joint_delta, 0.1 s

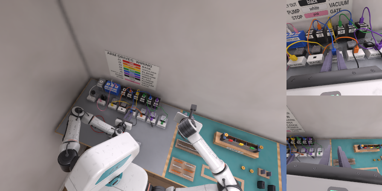R joints 136 55 -97 113 -90 93 65, 491 -273 436, 62 -11 -78, -17 -98 0, 27. L joints 72 33 -115 115 -4 -81 -69, 542 124 58, 89 1 -46, 1 -100 0, 17. Torso joints 393. Base. Camera 54 -135 1274, 48 16 -86, 35 -93 3

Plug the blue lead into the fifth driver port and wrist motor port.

R498498499496499499498500 L493498497485501514503483 B500500500
